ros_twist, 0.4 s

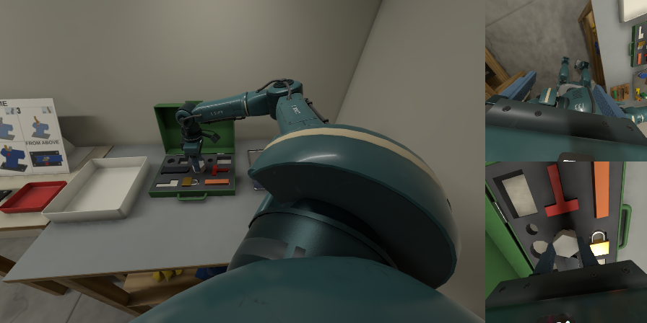R 477 -432 65, 1 0 -100, -53 85 0, 42. L 310 169 563, 0 0 -100, 0 -100 0, 110. Base. Head -60 41. Camera 71 -73 519, 38 -66 -65, -87 -50 0

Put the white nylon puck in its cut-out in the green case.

right_twist: {linear: {x: 0.000, y: 0.000, z: -0.026}, angular: {x: 0.00, y: 0.00, z: 0.00}}
right_gripper: {position: 0.036}
left_twist: {linear: {x: 0.000, y: 0.000, z: 0.000}, angular: {x: 0.00, y: 0.00, z: 0.00}}
left_gripper: {position: 0.110}
cmd_vel: {linear: {x: 0.000, y: 0.000}, angular: {z: 0.000}}
head: {pan: 0.00, tilt: 0.00}
